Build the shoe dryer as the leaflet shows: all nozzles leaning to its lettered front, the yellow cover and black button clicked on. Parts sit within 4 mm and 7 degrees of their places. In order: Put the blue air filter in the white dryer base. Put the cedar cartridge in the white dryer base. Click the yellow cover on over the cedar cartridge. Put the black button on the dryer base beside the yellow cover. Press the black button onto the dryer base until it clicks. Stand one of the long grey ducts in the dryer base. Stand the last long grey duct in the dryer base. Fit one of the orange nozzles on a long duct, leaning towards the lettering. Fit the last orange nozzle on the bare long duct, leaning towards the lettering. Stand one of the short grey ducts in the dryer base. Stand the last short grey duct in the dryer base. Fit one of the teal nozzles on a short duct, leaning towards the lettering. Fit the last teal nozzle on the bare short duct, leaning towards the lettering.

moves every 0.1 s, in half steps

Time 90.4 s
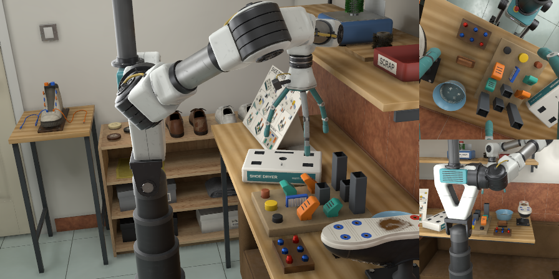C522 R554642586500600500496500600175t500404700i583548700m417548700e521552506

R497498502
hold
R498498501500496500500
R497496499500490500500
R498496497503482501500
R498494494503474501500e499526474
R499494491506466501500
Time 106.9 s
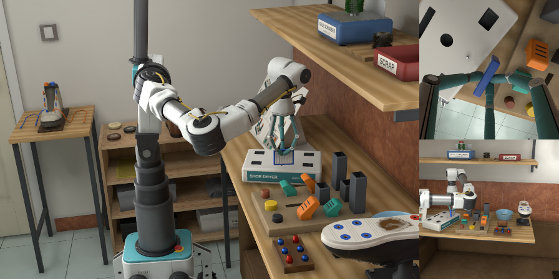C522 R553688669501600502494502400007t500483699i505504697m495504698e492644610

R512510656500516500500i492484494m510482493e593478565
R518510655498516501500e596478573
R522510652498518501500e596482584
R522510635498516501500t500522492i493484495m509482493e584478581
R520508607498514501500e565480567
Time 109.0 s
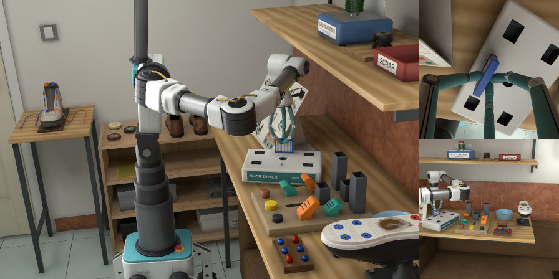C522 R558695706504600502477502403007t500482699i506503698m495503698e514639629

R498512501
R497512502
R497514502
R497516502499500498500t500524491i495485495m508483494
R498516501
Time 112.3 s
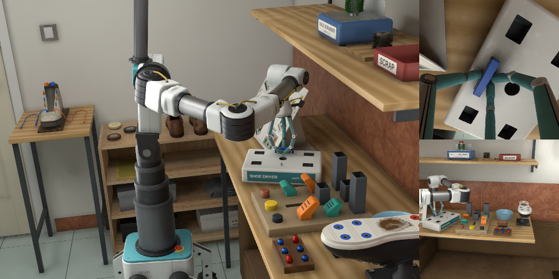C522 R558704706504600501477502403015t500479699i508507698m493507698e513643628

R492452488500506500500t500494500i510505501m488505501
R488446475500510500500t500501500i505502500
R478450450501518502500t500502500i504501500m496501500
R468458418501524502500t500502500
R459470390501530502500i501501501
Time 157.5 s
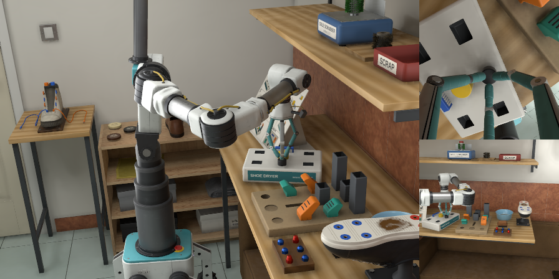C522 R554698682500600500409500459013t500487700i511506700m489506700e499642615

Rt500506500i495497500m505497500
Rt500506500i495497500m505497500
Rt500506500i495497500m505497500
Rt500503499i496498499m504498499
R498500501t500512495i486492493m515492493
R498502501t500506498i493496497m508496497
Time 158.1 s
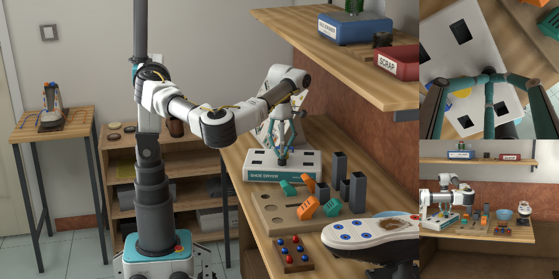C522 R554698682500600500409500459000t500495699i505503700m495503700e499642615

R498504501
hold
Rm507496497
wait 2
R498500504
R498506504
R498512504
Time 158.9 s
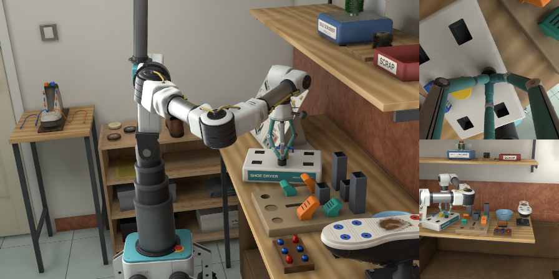C522 R554699682500600500409500459000t500495700i505503700m495503700e498642615

R497516502t500509496i489493495m511493495
R498522501t500525488i469482482m531481482
R498528501t500540478i452472466m548472466
R498532501t500543474i447470460m552469460
R497536499t500542475i448470461m551469461
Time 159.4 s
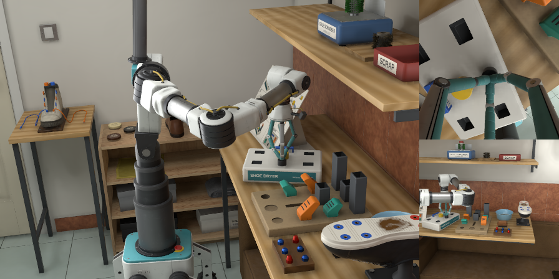C522 R554700682500600500409501459000t500498698i504502698m498503698e498642615

R497538499
R497540499i448470462
R497542499m550469462
R498544501
hold
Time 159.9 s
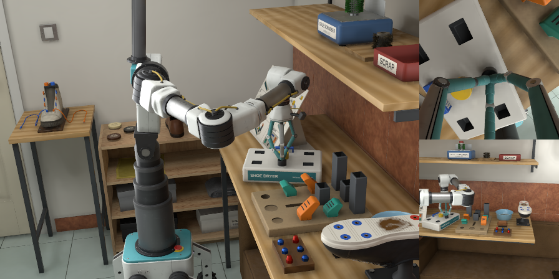C522 R554700682501600500409501460000t500497697i504502697m498503697e498643614

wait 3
Rt500496502i501501502m497500502
R497546499t500500502i498499502m500498502
Rt500500502i499500502
R499544498m500498502
R499546498
hold
hold
R502510499
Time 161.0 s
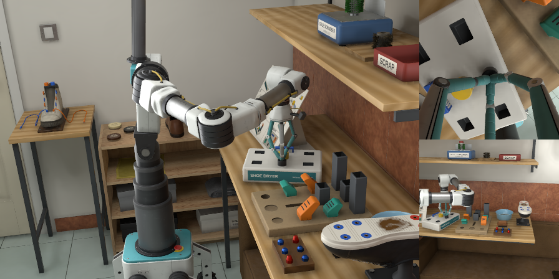C522 R554700682501600501409501459000t500497698i505503698m496504698e498643614

R499514498
R497506499t500501501
R497496499t500493501i503501501m496500501
R506488498500496500500t500488501i508504501m490503501
R523480499501488497500t500496500i502501500m495500500
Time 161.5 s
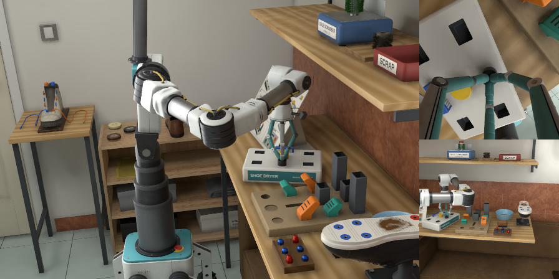C522 R554699682500600500409500459002t500493699i506504699m494504699e499643615

R553470496501468497500t500494500i505503500m494502500
R581462491501446497500t500492500i507504500m494504500
R608460484499426498500t500487500i512507500m489507500
R622462477499414498500t500485500i514508500m487508500
R628466468499406498500t500484500i514508500m486509500
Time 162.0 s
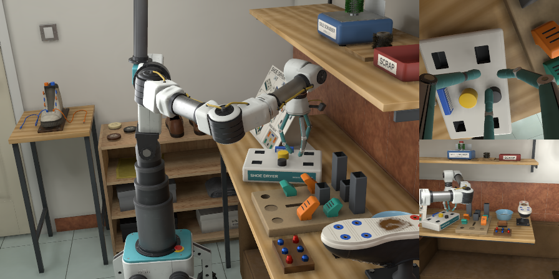C522 R570693679500600501428501430038t500474700i522513700m478512700e506640620

R624470459499404498500t500484500i515509500m486509500
R614478444498406497500t500484500i515509500m485509500
R597486429496410498500t500488500i512507500m488506500
R577494411498416497500
R555502397499422498500
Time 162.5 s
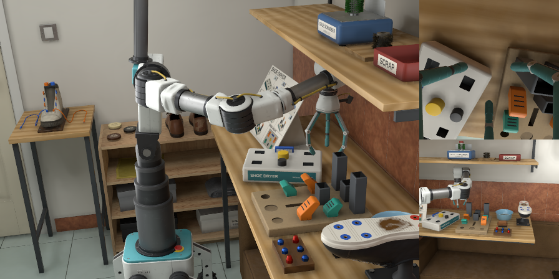C522 R591689670500600501476501403083t500452700i542524700m458524700e514636628

R533506393499438498500
R516510399499454498500
R505516426497472499500
R500526454
R498550479
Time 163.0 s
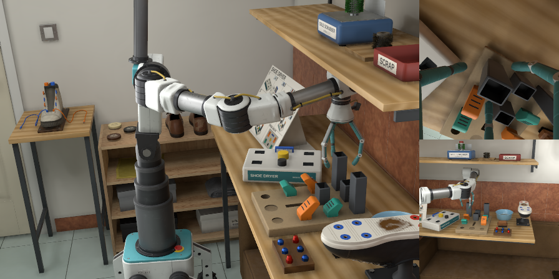C522 R597692650500600500512500401086t500451700i543525700m457524700e512635626

R498572494500496500500t500503500i498499500m503499500
R497578499t500508500i493496500m507496500
R497570502t500512500i490494500m511494500
R497546502t500504500i496498500m504498500
Rt500512498i485491497m515491497
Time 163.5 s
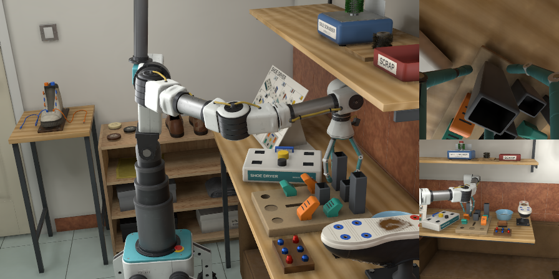C522 R597705649500600500514500401066t500461700i535520700m466519700e511641625

Rt500503500i498499500m502499500
Rt500508499i491495499m509495499
Rt500497501i503502501m496502501
hold
hold
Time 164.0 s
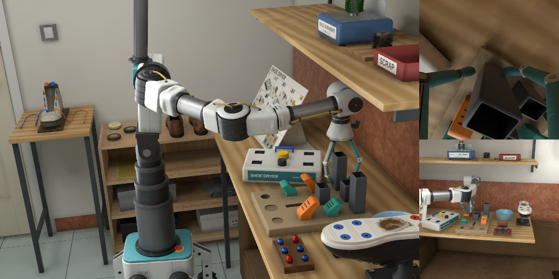C522 R597706649500600500514500401055t500465700i529517699m471516699e511641625

R499498503499502498500
Rt500503500i498499500m502499500
Rt500506500i496498500m504498500
R498498501i496498500m504498500
Rt500506499i496498500m504498500
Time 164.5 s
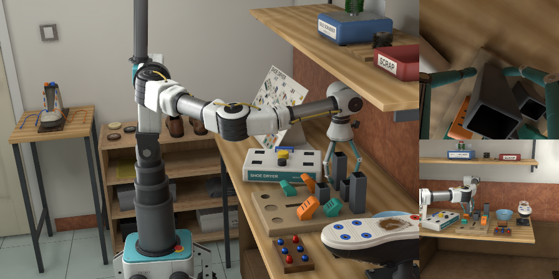C522 R597706649500600500513500401049t500470700i527516699m473515699e511641625

R498498501t500506500i496498500m504498500
Rt500505500i496497500m504498500
Rt500504500i496497500m504498500
Rt500501500i500499500m501500500
Rt500508498i491495498m509495498
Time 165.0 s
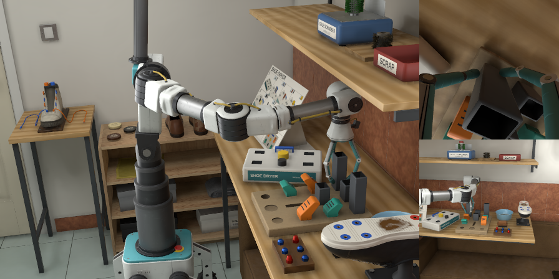C522 R597707649500600500513500401040t500476700i524513700m476514700e511641625

Rt500515495i482490494m518489494
R497494502t500519494i475487491m525486491
R497478502i475488491
R497460502t500515495
R498446511500496500500m524488491
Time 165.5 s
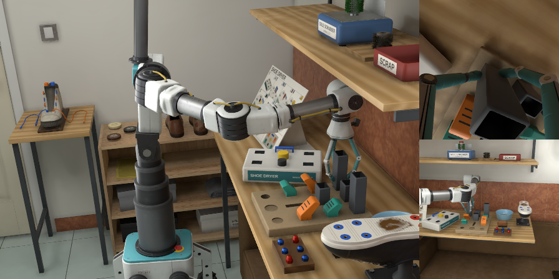C522 R597704649500600500513500401033t500481698i522512699m478512699e511641625

R495442525500490500500t500514496i475488491m525488491
R493440551500468500500
R487438574500446500500
R479442601499426498500
R471450617499416498500t500513496m526489491
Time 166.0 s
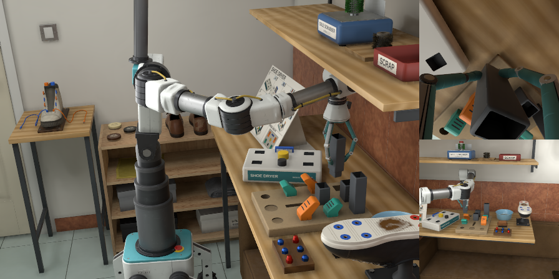C522 R596693661501600500541500409033t500481698i522512699m478512699e513637627

R463464630499414498500
R459472635500416500500
R454484638500420500500i474489491m526490491
R451490638500422500500
R449498634499422498500
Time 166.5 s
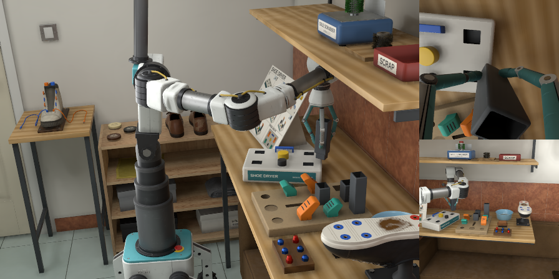C522 R588689686502600500583499444033t500481698i522512699m478512699e517636632

R449502624497424499500
R457506600498436501500t500512497i473490491
R466508571498450501500
R479506541500470500500
R489502520500484500500i473490490m527490490
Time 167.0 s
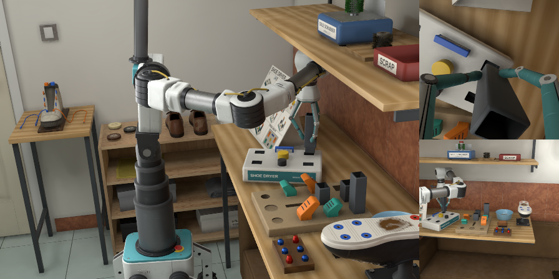C522 R581691703502600499598498478033t500481698i522513699m478512699e522637638

hold
hold
Rm527491491
hold
hold
R494500502501500497500
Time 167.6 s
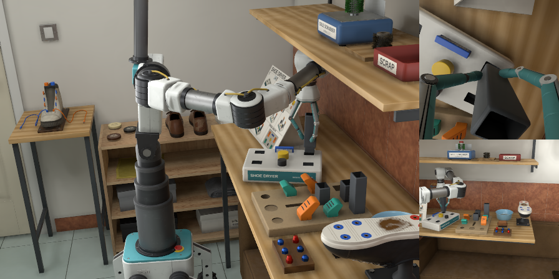C522 R581691703502600499598498480033t500481698i522513699m478513699e522637639

R489502502501498494500e489498483
R489504502
R492504503501500494500t500510497i473491490m528492490
R497506502501500497500
R498510501
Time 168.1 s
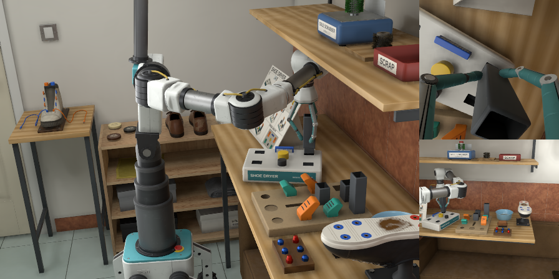C522 R580692703505600500598495480033t500481698i522513699m479513699e520637637

R498512501
R498514501
R497514502
R497514502
R497514502t500509498i472492490
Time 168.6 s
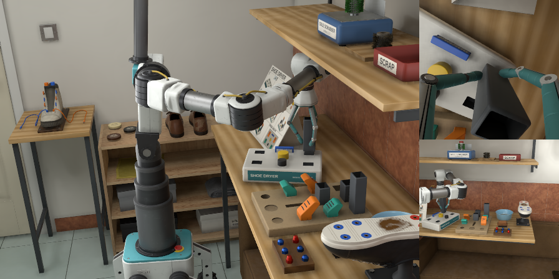C522 R580695703505600500598495480033t500481698i522513699m479513699e520638636

R499512503
R498512501
R498512501
R497514502
R497514502
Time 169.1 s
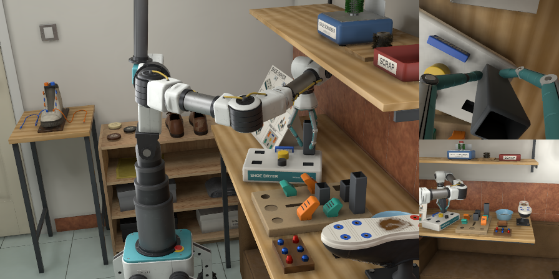C522 R580698703505600500598496480033t500481698i522514699m478513699e520639636

R497512502
R498514501t500507498m528492490
R498518501
R498522501
R498496501
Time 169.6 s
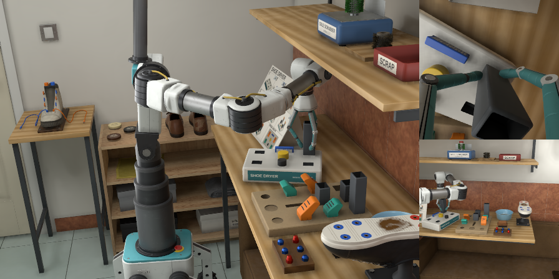C522 R580699703505600500598495480033t500482698i522514698m478513698e520640636

hold
hold
Ri472492491m528493491
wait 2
Rt500504499i484496496m516496496
Rt500501500i498500500m502500500
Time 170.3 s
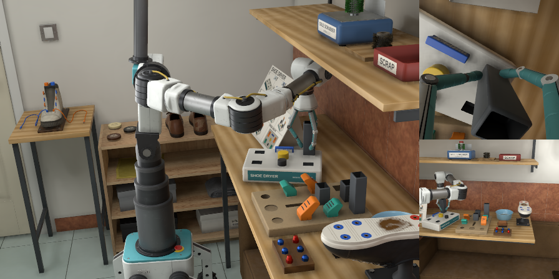C522 R580699703505600500598495480036t500481698i523515699m477514698e520640636

Rt500499500i501500500m499500500
Rt500498500i501501500m499501500
Rt500498500i501501500m499501500
Rt500497500i501501500m499501500
Rt500489500i507504500m493504500
Rt500483501i512507501m488507501
Rt500480501i516508501m484509501
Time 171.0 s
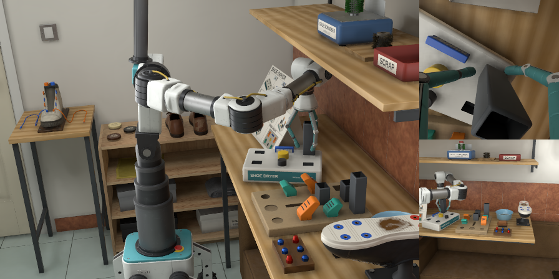C522 R580699703505600500598496480063t500464699i534520699m467520699e520640636

Rt500483501i513507501m486507501
Ri507503500m493504500
Ri502501500m498501500
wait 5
R498496501
R497486502
R497468502
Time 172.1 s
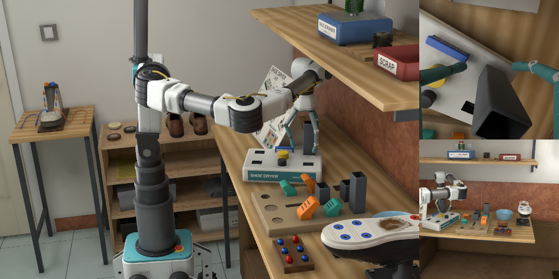C522 R580698703505600500598496480087t500451700i543525700m457525700e520640636

R498454501
R504448502
R510456493500504500500
R517466476500508500500
R519478446500516500500
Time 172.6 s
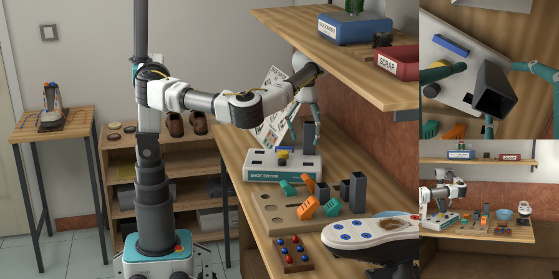C522 R582691702505600500598496479087t500451700i543525700m457525700e520636637

R515486412500524500500
R510494384502532499500
R508498366502538499500
R508500356503540498500
R510500351503544498500
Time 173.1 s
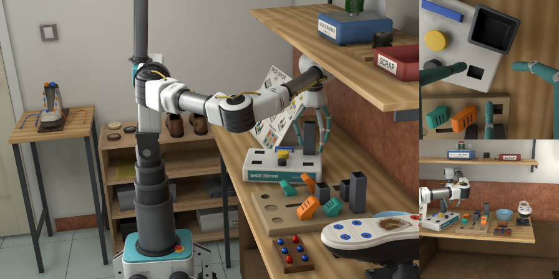C522 R584689684505600500592496462087t500451700i543525700m457525700e512636627

R514498350503546498500
R517496351502550496500
R523496353504552495500
R529494354505556494500
R535494355505560494500
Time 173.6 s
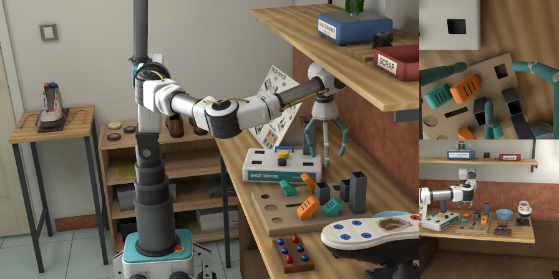C522 R589689651508600502573496432087t500451700i543525700m457525700e502636617

R539494355507564493500
R543494357507566493500
R543496357508570490500
R540500366508568490500
R530506380508562490500
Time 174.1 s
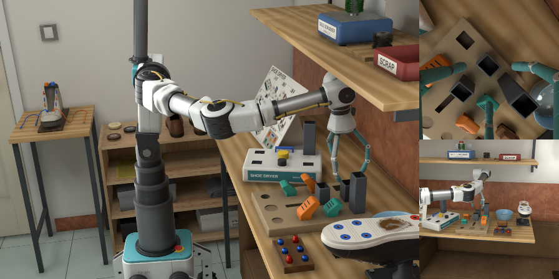C522 R598689623513599503536498407087t500451700i543525700m457525700e500635615

R521512406504550492500
R513522441504532495500
R509532470501518497500t500505500i496497500m504497500
R508544490t500511500i491495500m509495500
R506544498499504498500t500512500i490494500m510494500
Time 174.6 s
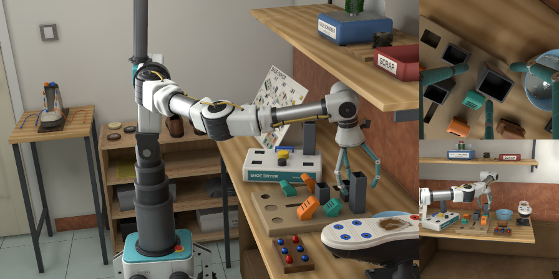C522 R602694610517599503514500401076t500457700i539522700m461522700e501636616

Rt500503499i496498499m504498499
R499514503t500509498i488493498m512493498
Rt500502500i497499500m503499500
Rt500507499i492496499m508496499
Rt500497501i503502501m497502501
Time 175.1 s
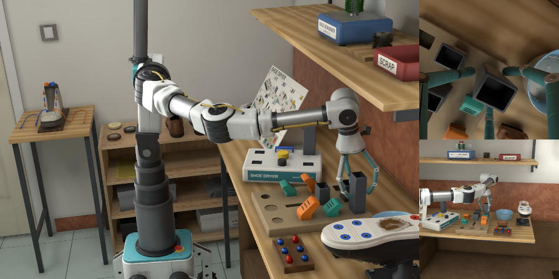C522 R602699610517598502513500401050t500468698i527516699m473516698e500638616

hold
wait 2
R497494502i501500500m499500500
hold
hold
R498494504
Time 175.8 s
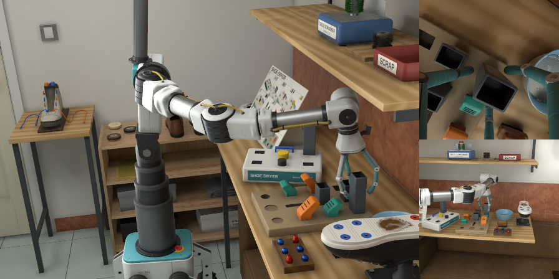C522 R602698610517598502513500401059t500464699i531518700m469518699e500638616

R499494503500498500500t500503500i497499500m502499500
Rt500508500i493496500m507496500
Rt500512500i490494500m510494500
Rt500512500i490494500m510494500
Rt500512500i494497500m510494500
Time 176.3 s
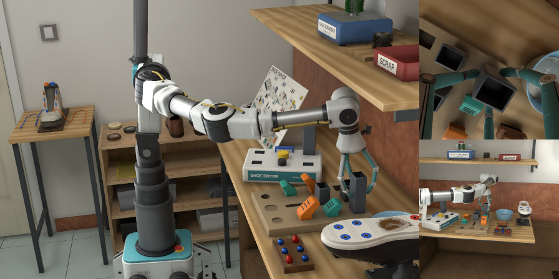C522 R603698610517598502514500401039t500476700i523513700m477513700e501638616

Rt500503499i495497498m505498498
Rt500507497i486492495m513493495
Rt500513495i478488492m521489492
Rt500515495i477489492m522489492
hold
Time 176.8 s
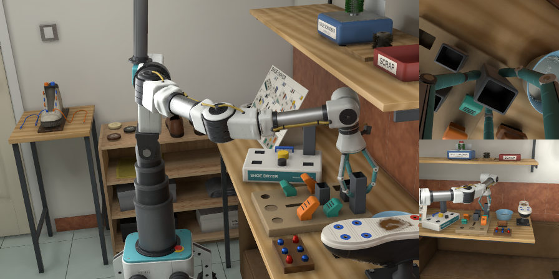C522 R602698610517599502514500401035t500478699i522512699m478512699e501638616

R498492504t500513496
R498476504m522490492
R498456504499500498500i477489492
R504444509499498491500
R511442519498496479500
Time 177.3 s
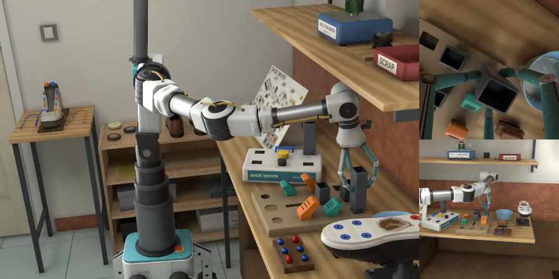C522 R603693611519598502514499401035t500479698i522512699m478512699e501636616

R515440536495490460500
R509440556492482445500i477490492m523491492
R494434579489474437500
R473432603488466440500
R454434621487462453500
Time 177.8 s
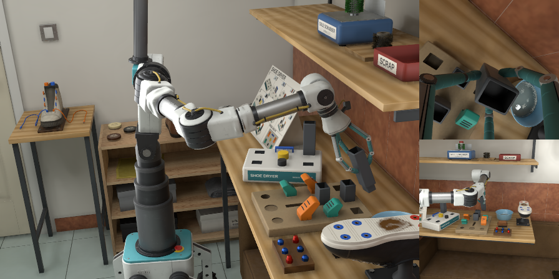C522 R606680623552586501525486404035t500479698i522512699m478512699e485637606

R438440629486460466500
R426450633485460479500t500511497i476491492m523491493
R418458628486460490500e457484483
R413466627484460498500
R409472622485460506500
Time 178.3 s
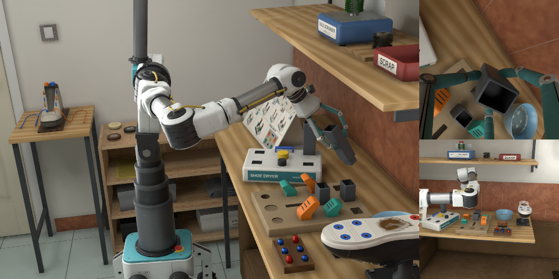C522 R592671648561579508547472416035t500479698i522513699m478513699e473635601

R406478622486462512500
R405482620487462516500
R404488619486462519500i476491492m524492492
R403494620487462521500
R401500618487462523500
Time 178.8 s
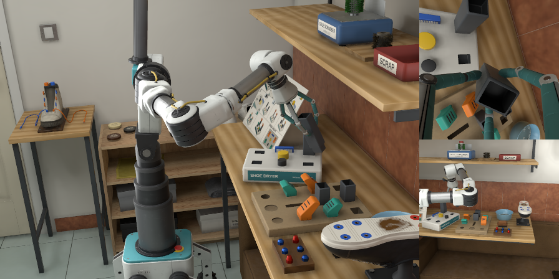C522 R575669669551585514567471432035t500479698i522513699m478513699e477633602

R400506616488462525500
R402512615489462527500e557496527
R404516614490460528500
R402522613491460530500t500510497i475492492
R402528613491460530500
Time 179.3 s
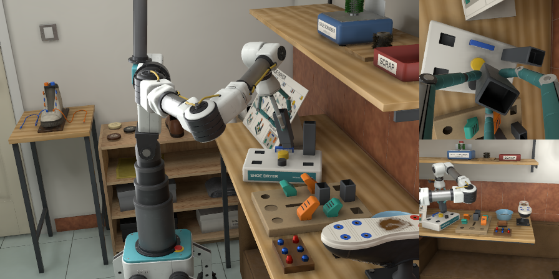C522 R553673694528594518588482456035t500479698i522513699m478513699e489633608

R406534607491462530500
R412538601491462530500
R427538584494468526500
R446532563495474521500
R467520537t500509498i476492492m524493493
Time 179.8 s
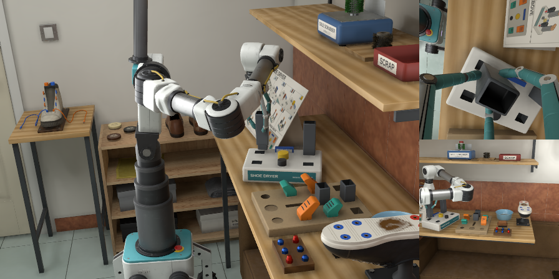C522 R537681711508598517597496478035t500480698i522513699m478513699e504636618

R482510520
R491502508499498503500
hold
R498498501
hold
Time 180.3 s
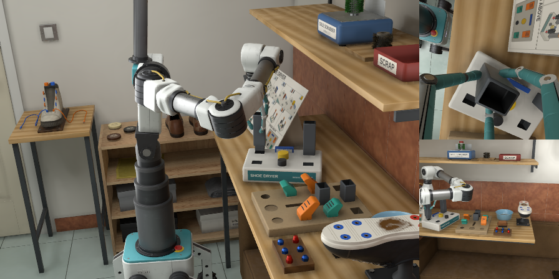C522 R536682712505598517598498480035t500480698i522513699m478513699e506637620

Rt500508498m525493492
hold
hold
R498498501
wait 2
R497500502497500499500i475493492
R495502503493500500500
R495506503
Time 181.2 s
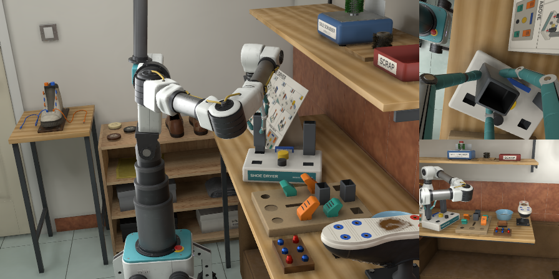C522 R536682712505599516598498479035t500480698i522514699m478514699e506637620

R495508503494500499500
R495510503
R497512502
R498514504t500507499
R499514503
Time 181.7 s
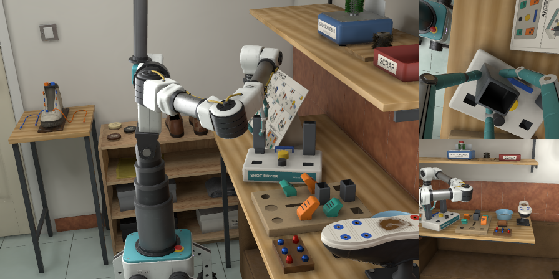C522 R535685712506599513598497480035t500480698i522514699m478513699e507637621

R497514502e492502496
R497514502t500507498m526494492e492500496
R497514502
R498512501
R498512501t500506498
